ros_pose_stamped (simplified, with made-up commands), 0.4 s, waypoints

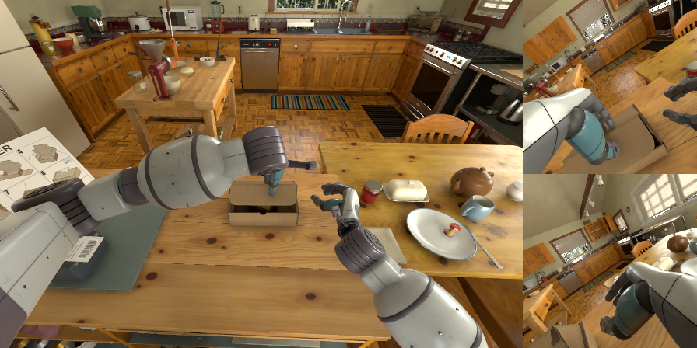R 697 -110 114, 66 59 -46, 71 -69 14, 33, tips 21 31 153, 30 84 155, 6 85 155. L 654 53 176, 6 0 -100, -99 -13 -6, 32, tips 22 -32 153, 30 -84 155, 5 -84 154. Base. Head 9 41. Camera 165 13 647, 74 11 -66, 15 -99 0
right_pose: {position: {x: 0.6972, y: -0.1100, z: 0.1137}, orientation: {x: -0.770, y: -0.368, z: -0.500, w: 0.147}}
right_gripper: {position: 0.0329}
right_thumb: {thumb_x: 0.0215, thumb_y: 0.0313, thumb_z: 0.1529}
right_index: {index_x: 0.0298, index_y: 0.0843, index_z: 0.1549}
right_middle: {middle_x: 0.0063, middle_y: 0.0848, middle_z: 0.1548}
left_pose: {position: {x: 0.6536, y: 0.0533, z: 0.1758}, orientation: {x: -0.751, y: 0.660, z: -0.023, w: 0.020}}
left_gripper: {position: 0.0319}
left_thumb: {thumb_x: 0.0216, thumb_y: -0.0318, thumb_z: 0.1532}
left_index: {index_x: 0.0299, index_y: -0.0844, index_z: 0.1548}
left_middle: {middle_x: 0.0052, middle_y: -0.0839, middle_z: 0.1544}
base: {forward: 0.0000, left: 0.0000, turn_left: 0.000}
head: {pan: 0.151, tilt: 0.720}

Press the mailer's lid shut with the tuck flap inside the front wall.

right_pose: {position: {x: 0.7718, y: -0.1070, z: 0.1090}, orientation: {x: -0.768, y: -0.472, z: -0.390, w: 0.188}}
right_thumb: {thumb_x: 0.0215, thumb_y: 0.0314, thumb_z: 0.1529}
right_index: {index_x: 0.0299, index_y: 0.0849, index_z: 0.1549}
left_pose: {position: {x: 0.6532, y: 0.0533, z: 0.1754}, orientation: {x: -0.751, y: 0.660, z: -0.023, w: 0.019}}
left_gripper: {position: 0.0318}
left_thumb: {thumb_x: 0.0212, thumb_y: -0.0314, thumb_z: 0.1535}
left_index: {index_x: 0.0298, index_y: -0.0838, index_z: 0.1548}
left_middle: {middle_x: 0.0062, middle_y: -0.0830, middle_z: 0.1545}
base: {forward: 0.0001, left: -0.0001, turn_left: 0.000}
